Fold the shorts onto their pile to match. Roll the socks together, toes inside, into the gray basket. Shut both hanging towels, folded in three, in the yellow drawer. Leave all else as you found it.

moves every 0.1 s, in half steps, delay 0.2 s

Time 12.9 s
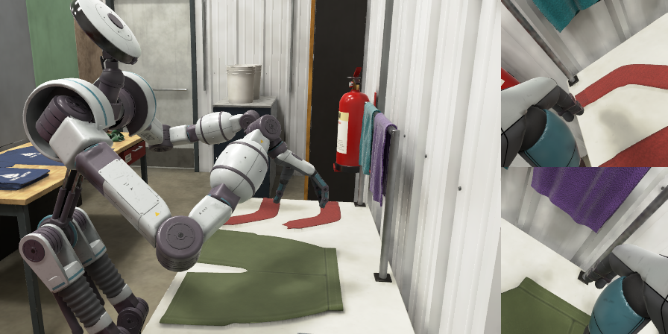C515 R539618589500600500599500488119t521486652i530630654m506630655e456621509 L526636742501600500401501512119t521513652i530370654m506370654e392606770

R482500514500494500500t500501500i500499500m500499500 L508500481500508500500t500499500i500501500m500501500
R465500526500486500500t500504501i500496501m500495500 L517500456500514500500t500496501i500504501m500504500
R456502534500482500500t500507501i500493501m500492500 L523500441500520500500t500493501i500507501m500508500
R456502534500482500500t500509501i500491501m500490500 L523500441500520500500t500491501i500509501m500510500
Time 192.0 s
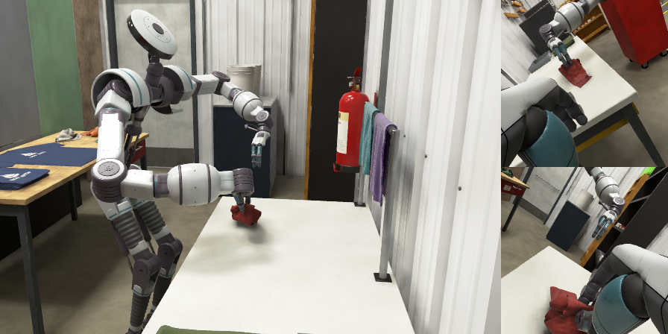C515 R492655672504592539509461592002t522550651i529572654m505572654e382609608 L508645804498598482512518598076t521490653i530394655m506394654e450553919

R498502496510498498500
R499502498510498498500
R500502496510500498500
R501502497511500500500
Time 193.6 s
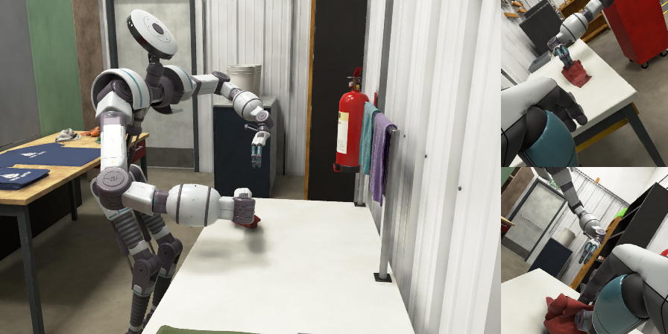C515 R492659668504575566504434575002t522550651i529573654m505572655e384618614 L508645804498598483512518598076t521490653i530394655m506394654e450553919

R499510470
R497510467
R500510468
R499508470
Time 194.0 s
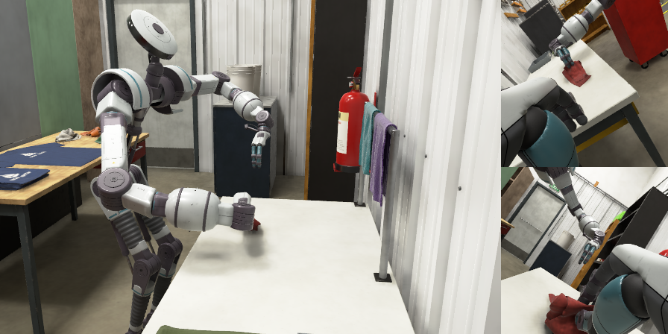C515 R491661663504574567504433574002t522550651i529573654m505572655e384619615 L508645804498598482512518598076t521490653i530394655m506394654e450553919

R499508477496500502500
R498508479492500501500
R500506483490500502500
R500504483489500500500
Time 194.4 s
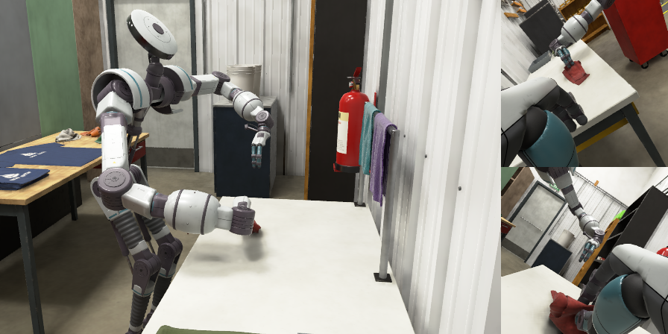C515 R491663657504575566504434575002t522550651i529573654m505572655e385619615 L508645804498598483512518598076t521490653i530394655m506394654e450553919

R500504485489500500500
R498502486489500500500
R499502487490500502500
R500502489489500500500e498484490
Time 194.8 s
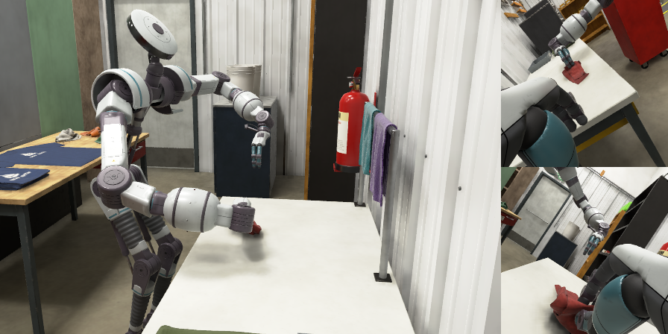C515 R491664654503580560504440580002t522550651i529572654m505572655e385617613 L508645804498598482512518598076t521490653i530394655m506394654e450553919

R500504496485500500500e497480488
R499504498478500500500
R500502500473500502500
R501500502468500502500
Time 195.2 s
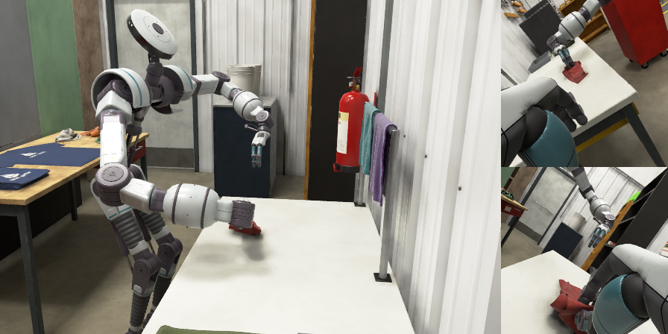C515 R491665652503585552504448585002t522550651i529572654m505572654e385614611 L508645804498598482512518598076t521490653i530394655m506394654e450553919

R500500504466500501500
R500500504464500502500
R500502504464500502500
R502502504468500502500
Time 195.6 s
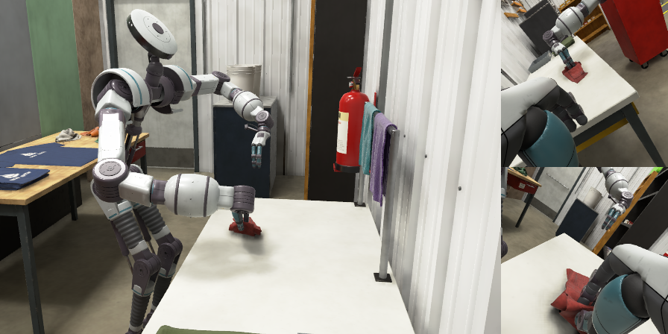C515 R491666651502595532505468595002t522549651i529572654m505572654e383609608 L508645804498598482512518598076t521490653i530394655m506394654e450553919

R501502502479500502500
hold
hold
R499502498
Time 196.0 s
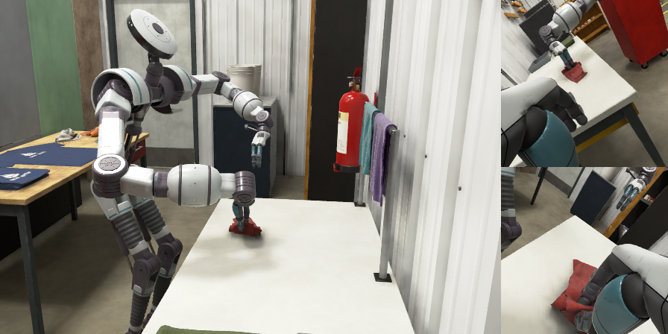C515 R491666651501599514505486599002t522549652i529572654m505572654e384605606 L508645804498598482512518598076t521490653i530394655m506394654e450553919

hold
R499502498t503523491i501482493m501491496
R500504496496500500500t502516494i501487495m501493497
R500506494t501514495i500488496m501494498
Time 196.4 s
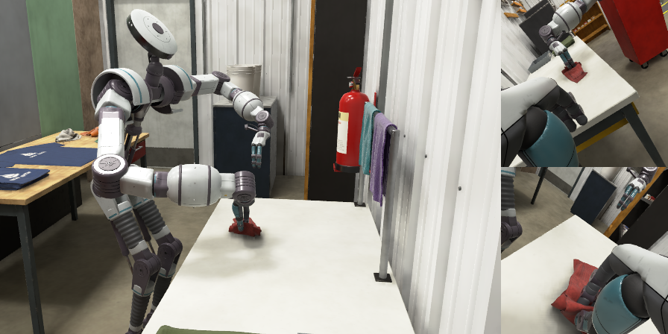C515 R491666651501599514505486599002t522549652i529571654m505572654e384605606 L508645804498598482512518598076t521490653i530394655m506394654e450553919

R500504494494500500500t500506498i499494498m501497499e502490495
R500504494494500500500t499496501i500501500m501502500
R500502494494500500500t499492501i500505500m500505500
R500502494494500502500m500504501
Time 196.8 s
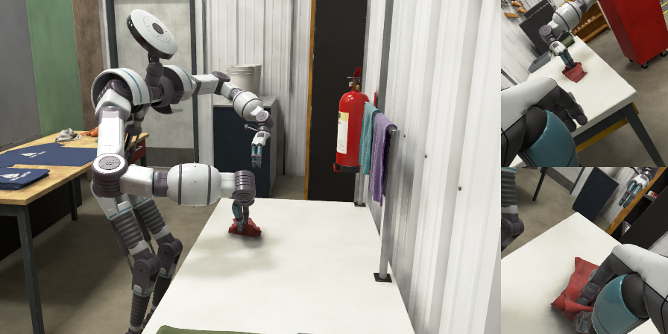C515 R491667650501599511505489599004t522547652i530571654m506572654e384604606 L508645804498598482512518598076t521490653i530394655m506394654e450553919

R500502494494500500500t499492500i500507500m500506500
R500502496494500500500t500497500i500504500m500504500
R498502494494500500500t500496500i500506500m500507500
R500500494494500500500m500505501
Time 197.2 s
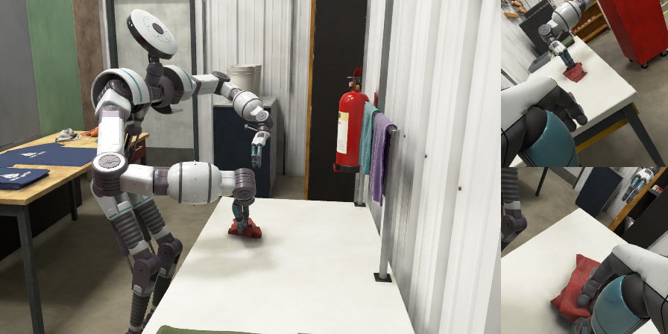C515 R491667648501600507505493600019t521538653i530578654m506577654e384603605 L508645804498598482512518598076t521490653i530394655m506394654e450553919

R500502494494500500500t500495500i500507501m500508501
R500502496494500500500m500505501
R500502496t500494500i500508500m500508500
R500498496496500502500t500497500i500505500m500505501
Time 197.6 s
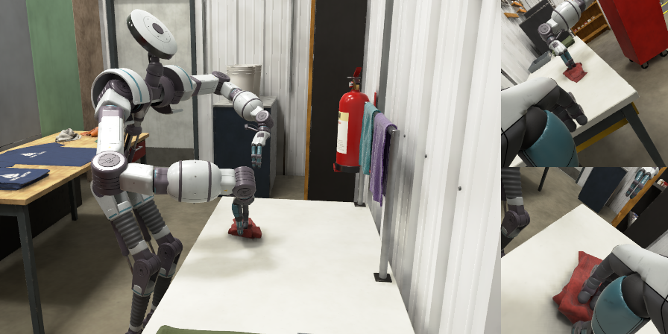C515 R491667647500600503506497600030t521534653i530584655m506584654e384602605 L508645804498598482512518598076t521490653i530394655m506394654e450553919

R501492497t500494500i500507500m500508501
R501484502t501492500i500509500m500510501
R502476504t501490500i500512500m500513500
R501470508t500489500i500512499m500515499
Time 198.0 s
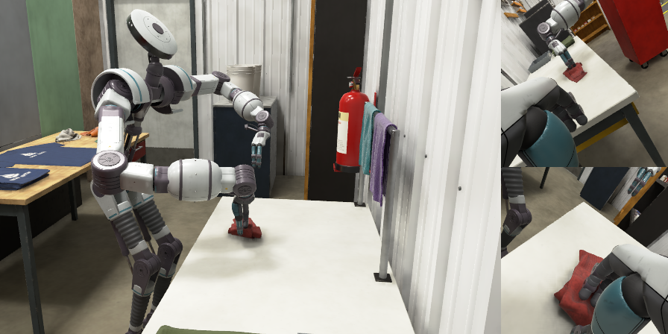C515 R491666646500600500506500600043t521528653i530592655m506591655e384601604 L508645804498598483512518598076t521490653i530394655m506394654e450553919

R502464514t500489500i500507500m500512499
R500462522t500489500i500506500m500506500
R501462528t500491500i500504500
R502468532i500503500
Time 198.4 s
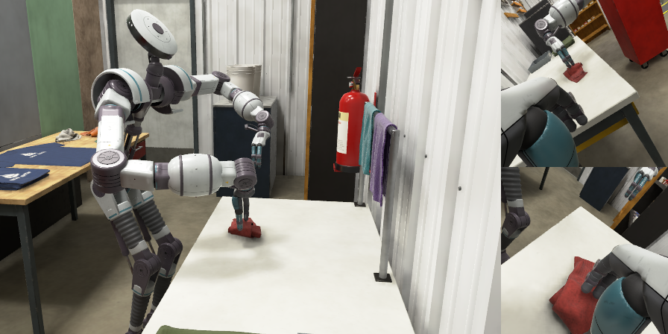C515 R491660648500600500506500600071t521515653i530605654m506608654e384600604 L508645804498598482512518598076t521490653i530394655m506394654e450553919

R502476532
R501484523e506492498
R500492511
hold
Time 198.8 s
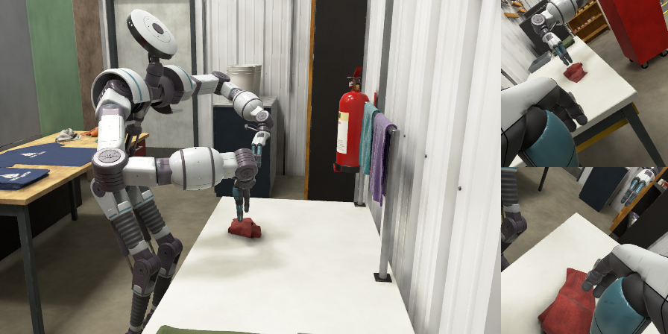C515 R491653654500600500506500600080t521508653i530608654m506609654e385599604 L508645804498598482512518598076t521490653i530394655m506394654e450553919

hold
R503502501497502499500t500499500i500501500m500501500
R503504503496504500500t500495500i500505500m500504500
R502506504494506500500t500494500i500506500m500505500
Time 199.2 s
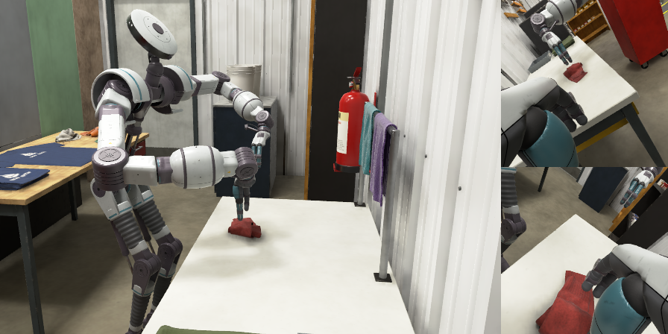C515 R491653655500600500506500600081t521508653i530608654m506609654e386598603 L508645804498598483512518598076t521490653i530394655m506394654e450553919

R502510504494508500500m500504500
R502514504492508501500
R502518504492508501500
R502520504489508500500
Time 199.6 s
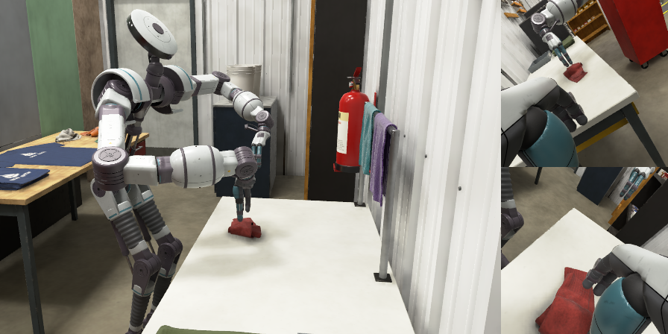C515 R491654656499600496510504599091t521502653i530614654m506614654e386598603 L508645804498598482512518598076t521490653i530394655m506394654e450553919

R502524504487508501500
R502528504487504501500
R502530504488502503500
R499530503490500502500
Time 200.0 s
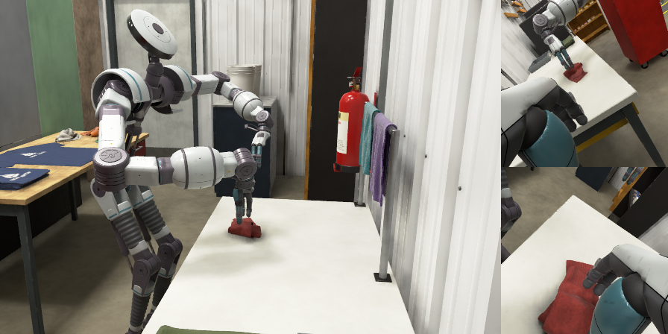C515 R492659656498599488516512598092t521502653i530614654m506614654e386598604 L508645804498598483512518598076t521490653i530394655m506394654e450553919

R501528502490500502500
R500526500
R500522500496500500500
R497514499
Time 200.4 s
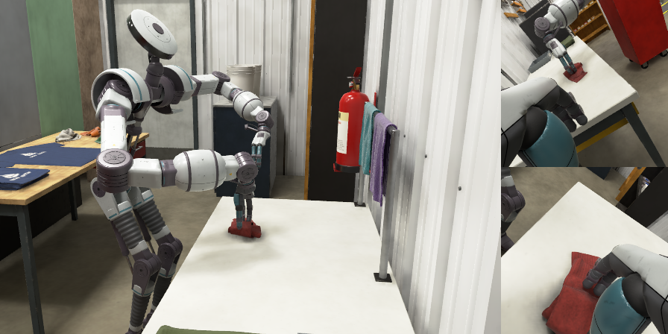C515 R492665656497598481516520597092t521502653i530614654m506614654e388600605 L508645804498598483512518598076t521490653i530394655m506394654e450553919

hold
R500502500
Rt500502500i500497500m500498500
Rt500503500m500499500
Rt500508501i500495501m500497500
